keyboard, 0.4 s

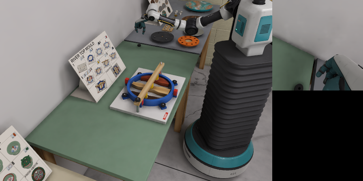R 25 838 1834, 1 100 -1, -81 1 59, 26, tips 15 18 125, 15 75 125, 7 44 74, -10 40 66, -21 39 60. Base. Camera 970, 0 61 79, 100 1 0

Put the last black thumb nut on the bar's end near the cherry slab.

> a5 f65 w6 q3
